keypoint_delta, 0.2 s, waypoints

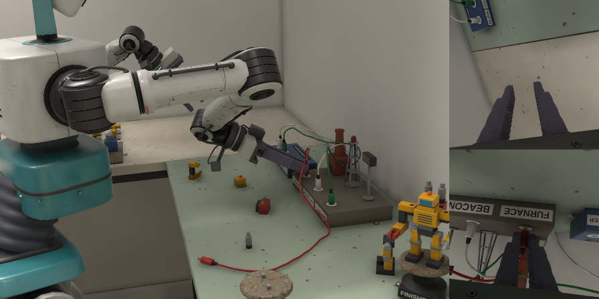R 162 487 1304, 88 47 3, -4 0 100, 12. L -110 393 1641, 61 77 17, -78 63 -5, 31. Base. Camera 1348, -2 31 95, 100 5 0

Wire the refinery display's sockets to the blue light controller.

R500512499496509513497509489 L501500500499501500499501500
